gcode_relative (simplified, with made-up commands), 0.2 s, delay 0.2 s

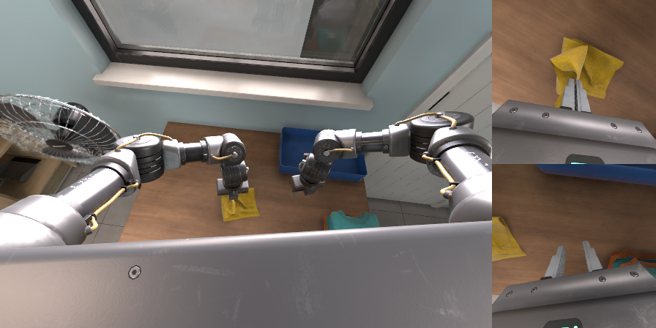R 388 -237 101, -1 1 -100, 13 -99 -1, 33. L 387 39 100, 0 10 -100, 8 -99 -10, 2. Base. Camera 115 -4 855, 48 -3 -88, -6 -100 0

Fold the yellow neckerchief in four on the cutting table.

T2 G91 G1 X0.1 Y-0.9 Z-0.8 A0.0 B0.0 C0.0 S0.0
